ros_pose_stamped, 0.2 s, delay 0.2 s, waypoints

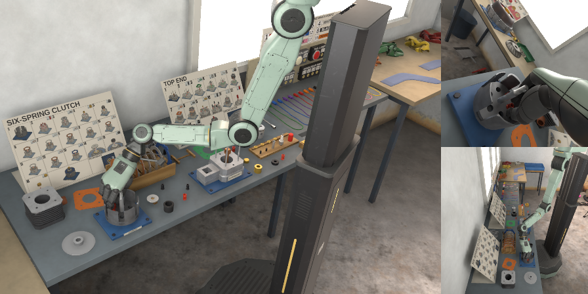R 470 353 70, 19 12 -97, -11 99 10, 6, tips 19 38 149, 21 74 150, 8 51 87, -13 48 79. Base. Camera -424 1201 1178, 41 -71 -58, -84 -54 8
pose: {position: {x: 0.4700, y: 0.3532, z: 0.0701}, orientation: {x: -0.051, y: 0.992, z: 0.057, w: 0.099}}
gripper: {position: 0.0059}
thumb: {thumb_x: 0.0194, thumb_y: 0.0377, thumb_z: 0.1492}
index: {index_x: 0.0212, index_y: 0.0744, index_z: 0.1505}
middle: {middle_x: 0.0082, middle_y: 0.0511, middle_z: 0.0874}
ring: {ring_x: -0.0135, ring_y: 0.0483, ring_z: 0.0791}
base: {forward: 0.0000, left: 0.0000, turn_left: 0.000}

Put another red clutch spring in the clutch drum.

pose: {position: {x: 0.4700, y: 0.3532, z: 0.1001}, orientation: {x: -0.051, y: 0.992, z: 0.057, w: 0.099}}
gripper: {position: 0.0079}
thumb: {thumb_x: 0.0194, thumb_y: 0.0358, thumb_z: 0.1492}
index: {index_x: 0.0202, index_y: 0.0763, index_z: 0.1505}
middle: {middle_x: 0.0082, middle_y: 0.0521, middle_z: 0.0887}
ring: {ring_x: -0.0135, ring_y: 0.0485, ring_z: 0.0800}
base: {forward: 0.0006, left: 0.0000, turn_left: 0.000}
